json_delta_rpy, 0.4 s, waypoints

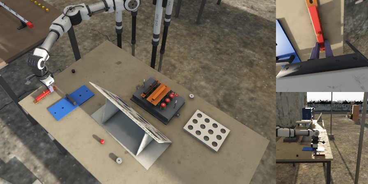R 870 -215 818, -1 0 -100, -24 -97 0, 18. Base. Camera 1342 541 1839, -54 -22 -81, -42 91 3

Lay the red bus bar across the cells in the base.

{"arm": {"position": {"x": -6.1, "y": 5.3, "z": 16.5}, "rotation": {"roll": 0.0, "pitch": -0.1, "yaw": 0.0}, "grip": 0.00}, "base": {"forward": 0.0, "left": 0.2, "turn_left": 0.0}}
